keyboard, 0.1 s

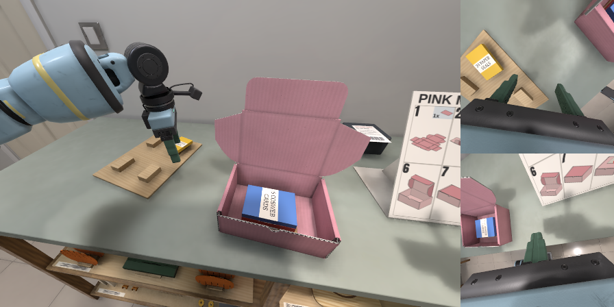R 386 197 116, -15 87 46, 96 23 -13, 0. L -150 263 374, 7 100 5, 23 3 -97, 77. Base. Camera 377, 0 60 80, 100 0 0

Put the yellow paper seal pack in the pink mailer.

L> a6 f2 w22 q7 l2
